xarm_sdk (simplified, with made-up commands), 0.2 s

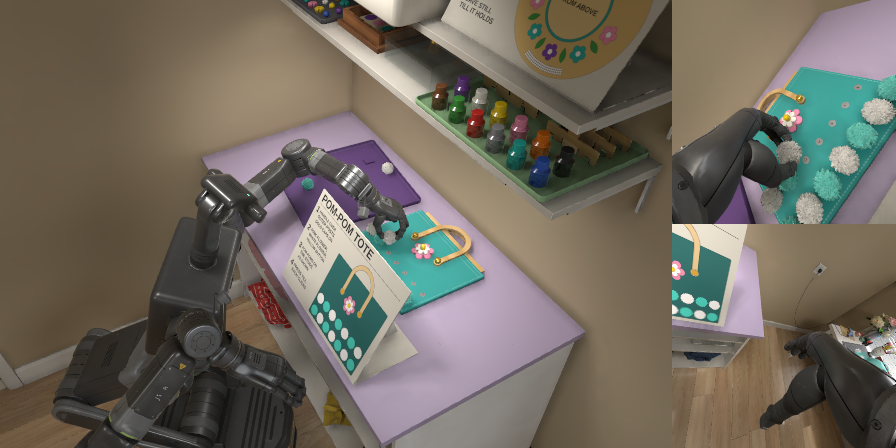R 320 -346 1043, 0 0 -100, 100 0 0, 96, tips 15 -12 123, 21 106 124, 4 106 125, -13 107 122, -28 104 102. L 564 258 891, 0 0 -100, -99 -12 0, 28, tips 15 -26 124, 24 -69 125, 6 -69 125, -10 -42 56, -22 -42 51. Base. Camera 514 -955 2060, -6 73 -68, 100 6 -3
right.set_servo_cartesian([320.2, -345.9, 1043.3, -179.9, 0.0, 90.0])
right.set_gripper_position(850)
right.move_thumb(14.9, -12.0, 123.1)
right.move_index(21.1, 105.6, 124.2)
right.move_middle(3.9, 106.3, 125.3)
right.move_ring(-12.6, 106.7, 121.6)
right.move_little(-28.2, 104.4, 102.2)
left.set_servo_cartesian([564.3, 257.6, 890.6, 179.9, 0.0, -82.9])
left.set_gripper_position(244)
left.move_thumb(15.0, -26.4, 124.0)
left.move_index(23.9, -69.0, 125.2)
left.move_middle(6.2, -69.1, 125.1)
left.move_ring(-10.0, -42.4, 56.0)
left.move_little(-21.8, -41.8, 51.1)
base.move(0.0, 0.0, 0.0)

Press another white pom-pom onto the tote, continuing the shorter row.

right.set_servo_cartesian([320.0, -345.8, 1043.4, -179.9, 0.0, 90.0])
left.set_servo_cartesian([564.0, 258.1, 890.6, 179.9, 0.0, -82.9])
left.set_gripper_position(115)
left.move_thumb(18.1, -58.0, 111.2)
left.move_index(21.5, -51.8, 120.1)
left.move_middle(5.8, -52.7, 118.8)
left.move_ring(-10.4, -41.9, 56.5)
left.move_little(-21.2, -41.0, 51.6)
base.move(0.1, -0.1, 0.0)
